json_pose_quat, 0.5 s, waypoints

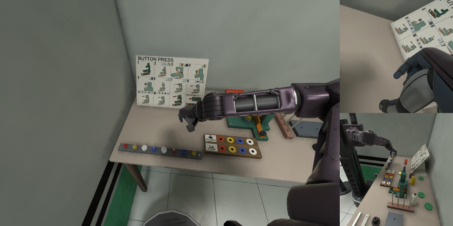R 460 -125 147, 1 -2 -100, 90 44 0, 25, tips 13 13 104, 13 66 106, 5 37 62, -8 34 55, -18 33 50. Base. Camera 129 -14 601, 66 -9 -75, -14 -99 0
{"arm": {"position": [0.460, -0.125, 0.147], "rotation": [0.009, 0.528, 0.849, -0.008], "gripper": 0.025, "thumb": [0.013, 0.013, 0.104], "index": [0.013, 0.066, 0.106], "middle": [0.005, 0.037, 0.062], "ring": [-0.008, 0.034, 0.055], "little": [-0.018, 0.033, 0.050]}, "base": [0.000, 0.000, 0.000]}

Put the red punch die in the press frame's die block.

{"arm": {"position": [0.410, -0.071, 0.091], "rotation": [0.000, 0.498, 0.867, -0.001], "thumb": [0.013, 0.012, 0.104], "ring": [-0.008, 0.034, 0.056]}}
